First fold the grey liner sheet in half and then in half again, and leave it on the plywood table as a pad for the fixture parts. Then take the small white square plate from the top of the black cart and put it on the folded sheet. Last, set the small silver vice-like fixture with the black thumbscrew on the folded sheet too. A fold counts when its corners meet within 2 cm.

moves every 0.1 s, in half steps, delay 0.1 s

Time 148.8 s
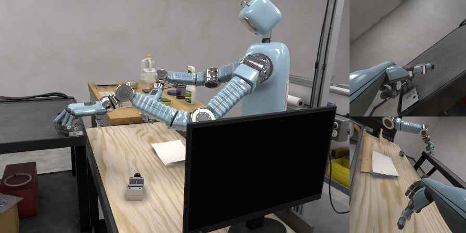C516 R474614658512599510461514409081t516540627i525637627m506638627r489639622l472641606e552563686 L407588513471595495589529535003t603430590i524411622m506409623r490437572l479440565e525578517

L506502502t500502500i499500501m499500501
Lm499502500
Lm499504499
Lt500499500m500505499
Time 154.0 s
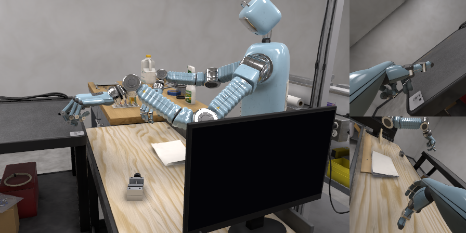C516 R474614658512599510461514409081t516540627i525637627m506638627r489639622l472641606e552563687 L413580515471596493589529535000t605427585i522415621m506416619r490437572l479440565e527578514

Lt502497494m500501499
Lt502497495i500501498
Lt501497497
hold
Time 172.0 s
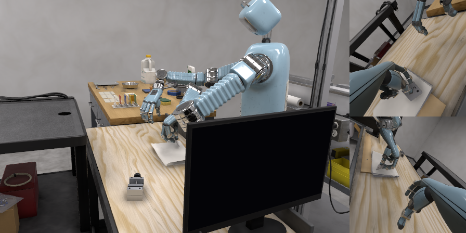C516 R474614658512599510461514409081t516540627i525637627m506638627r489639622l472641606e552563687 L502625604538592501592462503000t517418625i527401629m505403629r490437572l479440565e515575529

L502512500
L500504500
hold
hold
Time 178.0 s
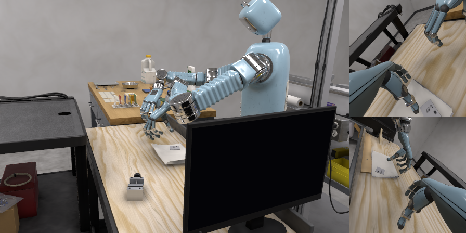C516 R474614658512599510461514409081t516540627i525637627m506638627r489639622l472641606e552563686 L485617603538593501593462502093t517465629i525354631m507357630r486380627l476401619e511567528

Lt500508498m500492497r502490496l500481488
Ll501493494
Ll500495496
L500498492t500494501i500507500m500507500r500507500l500504501
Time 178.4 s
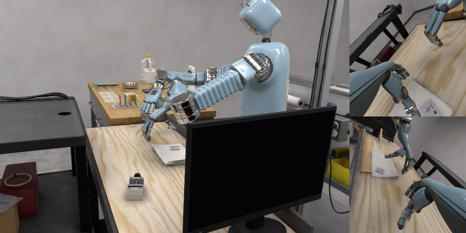C516 R474614658512599510461514409081t516540627i525637627m506638627r489639622l472641606e552563686 L485617603538593501593462502108t516478626i525345627m506345627r489345622l472347605e511567528

L494494462500500504500t500485500i500512500m500512500r500512500l500508503
L488492430500500508500t500486500i500512500m500512500r500512500
L486490408500500510500t500492499i500505500m500505500r500505500l500505500
L484490398500500510500i500504500m500504500r500504500l500504500
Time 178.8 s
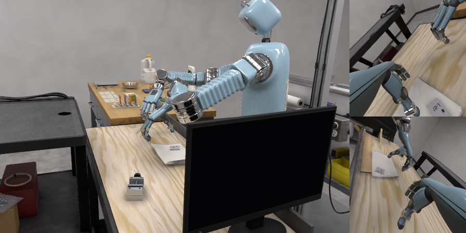C516 R474614658512599510461514409081t516540627i525637627m506638627r489639622l472641606e552563686 L484616595535594501594465502094t517466627i525356627m506356627r489355622l472352607e514564520

L482488398500500510500
L482488398500498512500t500499499i500502500e554424416
L482490396500498512500t500496499
L484490396500500510500t500499500
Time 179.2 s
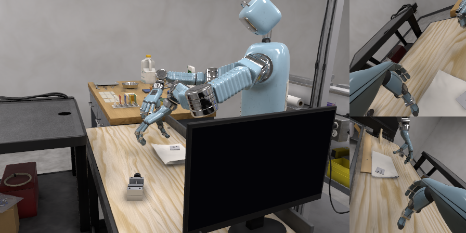C516 R474614657512599510461514409081t516540627i525637627m506638627r489639622l472641606e552563686 L479614572527596501596473502090t516466627i525360627m506359627r489359622l472357607e525551500

L484490396500500510500t500499500i500502500m500502500
L484492396498498512500t500501500i500501500m500501500
L486494396498498512500t500497500i500502500m500501500
L488496396500500512500t500498500i500499500m500499500
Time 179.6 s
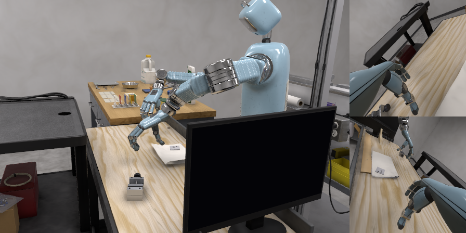C516 R474614657512599510461514409081t516540627i525637627m506638627r489639622l472641606e552563686 L475612549519598501598481503087t516464627i525361627m506361627r489359622l472357607e538529489

L488500396500500512500
L492504396500498510500
L494506396500498510500
L494508396498500510500
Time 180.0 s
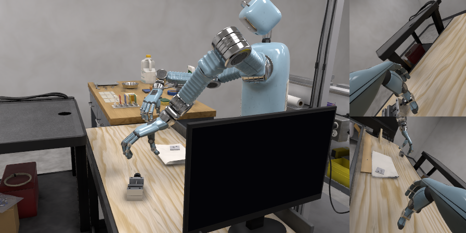C516 R474614658512599510461514409081t516540627i525637627m506638627r489639622l472641606e552563686 L472613526510599501599490503086t516462627i525360627m506360627r489359622l472357607e543508491

L496508398498500510500
L496508404500498510500
L498508420500500508500
L498506440500500506500
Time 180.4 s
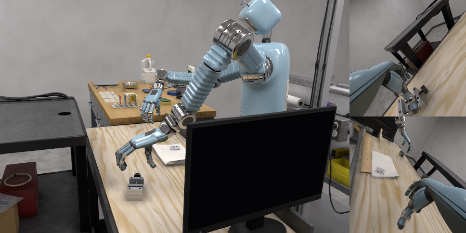C516 R474614657512599510461514409081t516540627i525637627m506638627r489639622l472641606e552563686 L471615503503600501600497503086t516462627i525360627m506360627r489359622l472357607e544505492

L500502468
hold
L500498500498500502500
hold
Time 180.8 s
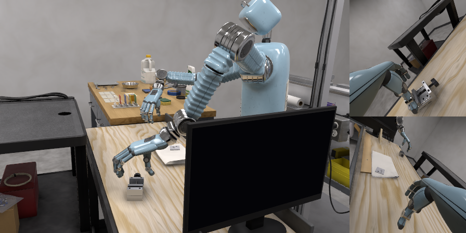C516 R474614657512599510461514409081t516540627i525637627m506638627r489639622l472641606e552563686 L470616495501600501600499503086t516462627i525360627m506360627r489359622l472357607e545506491

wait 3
L500498502
hold
hold
L500504500
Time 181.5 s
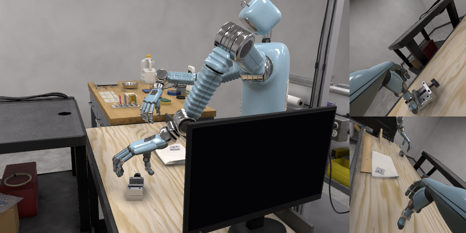C516 R474614658512599510461514409081t516540627i525637627m506638627r489639622l472641606e552563687 L470615495500600500600500503086t516462627i525360627m506360627r489359622l472357607e545506491

L498526502
L498550502500498500500
L498562500
L498560500
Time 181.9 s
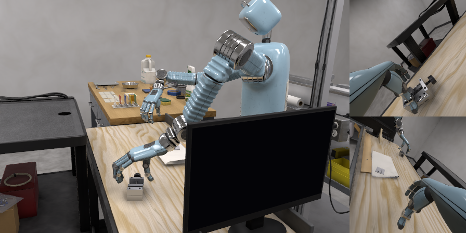C516 R474614657512599510461514409081t516540627i525637627m506638627r489639622l472641606e552563687 L470623495500600500600500503086t516462627i525360627m506360627r489359622l472357607e544512489

L500550500
L502538500
L502520500
hold
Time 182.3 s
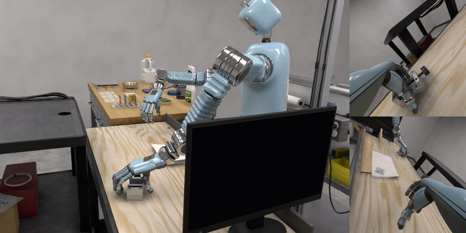C516 R474614657512599510461514409081t516540627i525637627m506638627r489639622l472641606e552563687 L469633495500600500600500503086t516462627i525360627m506360627r489359622l472357607e544523486

L500500502
hold
hold
Lt500495500i500505500m500505500r500505500l500504499
hold
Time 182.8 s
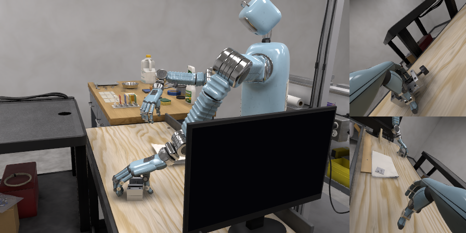C516 R474614658512599510461514409081t516540627i525637627m506638627r489639622l472641606e552563686 L469634495500600500600500503086t516462627i525360627m506360627r489359622l472357607e544524486

Lt500495500i500505500m500505500r500505500l500504500
Lt499495500i500505500m500505500r500505500l500505500
Lt499495500i500505500m500505500r500505500l500505500
Lt499500500i500505500m500505500r500505500l500505500
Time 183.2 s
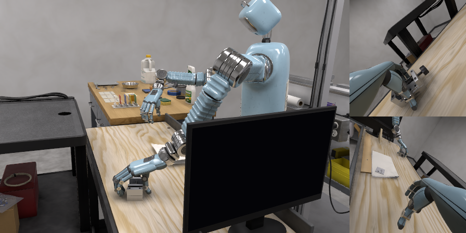C516 R474614657512599510461514409081t516540627i525637627m506638627r489639622l472641606e552563686 L469634495500600500600500503073t517455628i525366627m506366627r489365622l472362606e544524486

Lt500502500i500505500m500505500r500505500l500505500
Li500505500m500505500r500505500l500505500
Li500505500m500505500r500505500l500505500
Li500505500m500505500r500505500l500505500
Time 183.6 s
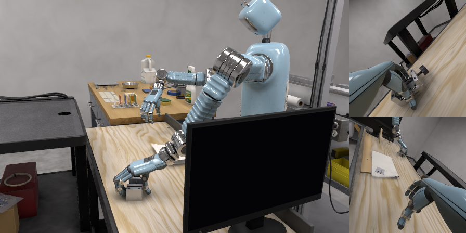C516 R474614657512599510461514409081t516540627i525637627m506638627r489639622l472641606e552563686 L469634495500600500600500503066t516455628i525372627m506372627r489371622l472369606e544524486

Li500505500m500505500r500505500l500505500
Li500505500m500505500r500505500l500505500
Lt500499500i500501500m501500500r500506500l500505500
L502498500t500495500i500502500m501500500
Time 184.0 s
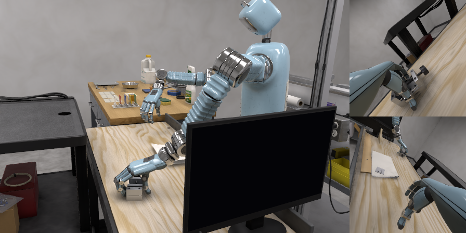C516 R474614657512599510461514409081t516540627i525637627m506638627r489639622l472641606e552563686 L469634495500600500600500503061t516455628i525378627m506378627r489377622l472375606e544524486

Lt500489501i499505500m500502500r500502500
Lt500484501i499510500m500505500r500502500
Lr500503500
Lt500486500i500512499m500506499l500503500
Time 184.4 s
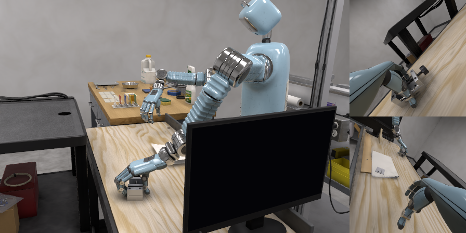C516 R474614657512599510461514409081t516540627i525637627m506638627r489639622l472641606e552563686 L469633495500600500600500503054t516450629i524379627m507379627r489379622l472379606e544524486

L500500500
Li499512499m500506499r500504500
hold
L500496500
L500478502
L502458508
L504450532
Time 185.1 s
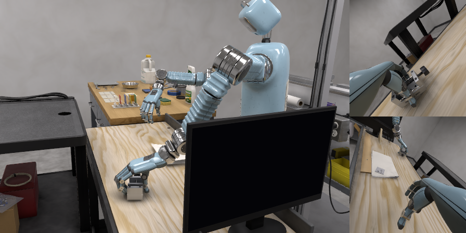C516 R473614657512599510461514409081t516540627i525637627m506638627r489639622l472641606e552563687 L469631495500600500600500503053t516449629i524380628m507379627r489380622l472380606e544522486

L506456558500496500500
L506472578500494500500
L506490588500494500500
L508498592502492498500
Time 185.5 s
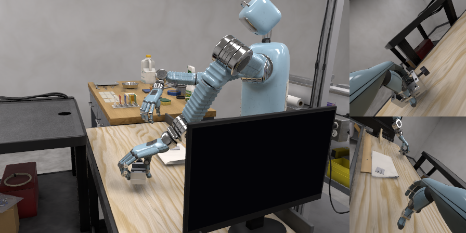C516 R474614658512599510461514409081t516540627i525637627m506638627r489639622l472641606e552563686 L471624509500600500600500507052t516448629i524380628m507379627r489380622l472380606e544515488

L508498592502492498500
L510496592500492500500
L508496592500494500500e476556506
L508498592500494500500e470566512
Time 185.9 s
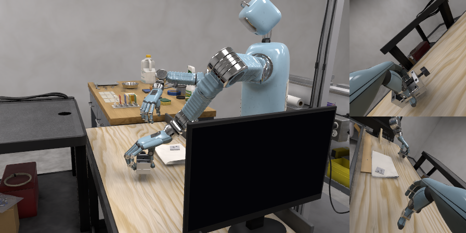C516 R474614657512599510461514409081t516540627i525637627m506638627r489639622l472641606e552563687 L472623529500600500599500514052t516448629i524380628m507380627r489380622l472380606e541524488

L510498592502492500500e468570516
L520498590502492500500e468574522
L530500586500494500500e470576526
L544502578e476572528
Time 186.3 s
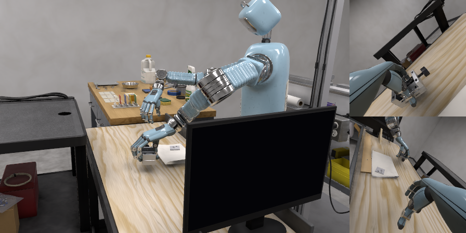C516 R474614658512599510461514409081t516540627i525637627m506638627r489639622l472641606e552563687 L476624549500600500598500519052t516448629i524380628m507380627r489380622l472380606e534540491

L558504570e484570528
L564504564e488570532
L566506560e490570536
L562506556e494568538
